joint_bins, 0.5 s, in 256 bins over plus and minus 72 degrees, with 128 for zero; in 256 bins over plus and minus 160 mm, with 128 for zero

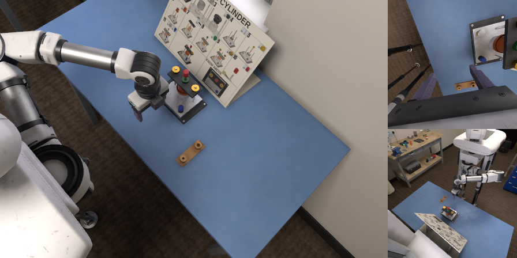R joints -83 107 76 135 68 87 37, 556 64 150, 1 0 -100, 100 -1 1, 80. Torso joints 631. Base. Camera 304 -289 1021, 32 23 -92, 72 -69 8

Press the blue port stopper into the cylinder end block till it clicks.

128 128 128 128 128 128 128 185 128 128 128 128
